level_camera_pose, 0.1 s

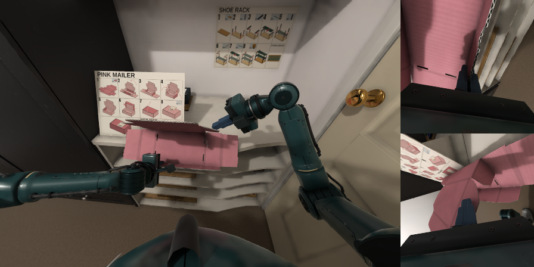R 55 274 368, -73 64 25, 64 76 -9, 0. L -169 466 353, 7 66 75, -5 75 -66, 3. Base. Head -5 40. Camera 1197, 0 64 77, 100 0 0
R514568342427564525564576491000 L458617338507566575495575434003 B500500500 E500500

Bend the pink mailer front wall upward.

R514568341427564525564577491000 L458616340506568573496574433000
